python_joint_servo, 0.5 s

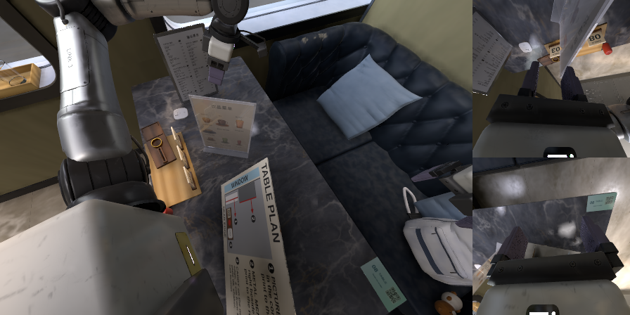R joints 89 27 -72 90 76 -102 63, 599 -122 1080, 23 -2 -97, -7 -100 0, 94. L joints -31 106 43 118 111 -108 0, 353 431 1099, -25 11 -96, -63 -78 7, 40. Torso joints 288. Base. Camera 191 51 1414, 21 35 -91, 86 -51 0
right.servo_j([1.557, 0.474, -1.257, 1.567, 1.334, -1.779, 1.103])
right.gripper.move(0.094)
left.servo_j([-0.544, 1.849, 0.750, 2.061, 1.939, -1.892, -0.008])
left.gripper.move(0.040)
torso.move(0.288)
base.move(0.000, 0.000, 0.000)

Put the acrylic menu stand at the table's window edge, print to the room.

right.servo_j([1.557, 0.475, -1.257, 1.568, 1.334, -1.779, 1.104])
left.servo_j([-0.584, 1.920, 0.731, 2.180, 1.988, -1.791, 0.110])
